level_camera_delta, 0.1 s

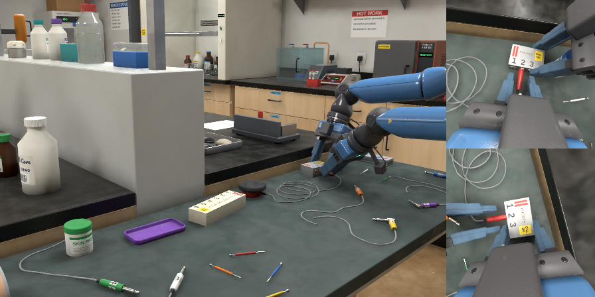R 298 356 1291, -35 90 -26, -59 1 81, 51. L 305 358 1224, -41 72 56, 80 0 59, 30. Base. Camera 1238, 0 24 97, 100 0 0

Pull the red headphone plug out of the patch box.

R500500500500500500490 L500500500500500500470 B500500500
